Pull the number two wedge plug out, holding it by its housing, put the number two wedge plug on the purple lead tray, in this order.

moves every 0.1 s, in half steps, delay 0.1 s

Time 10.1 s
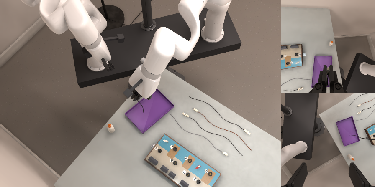C565 R443782418518598505536498407089e374753497 L471791380457588480432483571005e551751483

L522596517508504505500
L537600517508504505500
L543602518508504505500
L540602519508504505500
L532602516507502504500
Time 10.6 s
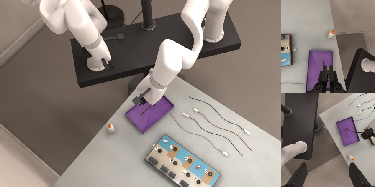C565 R443782418518598505536498407089e374753497 L475812384453587487435475572005e554749485

L525600509505502503500
L513594506503502502500
L505582503
L502568501502500501500
L501552498
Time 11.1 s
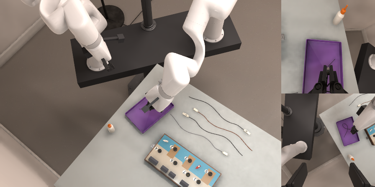C565 R443782418518598505536498407089e374753497 L482839387450586493438470572005e554751481

L500536500
L499522502
hold
L500502500
hold
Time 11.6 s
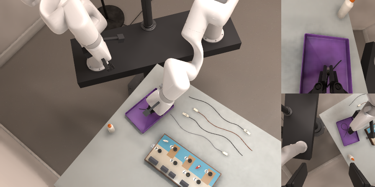C565 R443782418518598505536498407089e374753497 L482847387449586493438469572005e553753478

hold
L500500500500500500538
hold
hold
hold
hold
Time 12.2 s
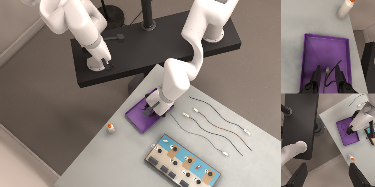C565 R443782418518598505536498407089e374753497 L482847387449586493438469572042e553753478

hold
L501494498
L502484494
L505466489
L507450486
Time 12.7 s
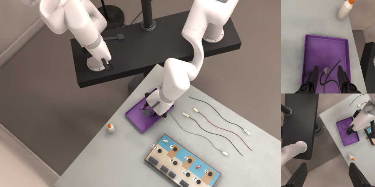C565 R443782418518598505536498407089e374753497 L482845386449586493438469572044e553753478

L510436480493500496500
L513424480484500487500
L518420488476500482500
L521420497471500479500
L524432506475500479500
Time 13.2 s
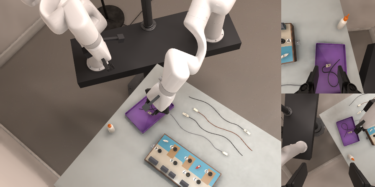C565 R443782418518598505536498407089e374753497 L485828382457588482435484575044e555750484

L521444511479500484500
L517462511488498490500
L510482507
hold
L499502502500502500500
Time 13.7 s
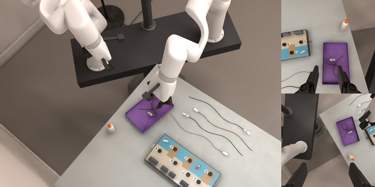C565 R443782418518598505536498407089e374753497 L489817384466589471434500575044e558745494

hold
hold
hold
hold
hold
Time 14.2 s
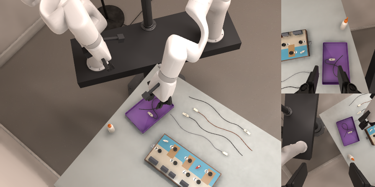C565 R443782418518598505536498407089e374753497 L489817384466589471434500576044e558745494

hold
hold
hold
hold
hold
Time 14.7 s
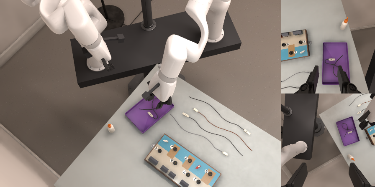C565 R443782418518598505536498407089e374753497 L489817384466589471434500576044e558745494

hold
hold
hold
hold
hold
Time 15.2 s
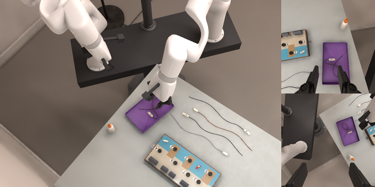C565 R443782418518598505536498407089e374753497 L489817384466589471434500576044e558745494

done
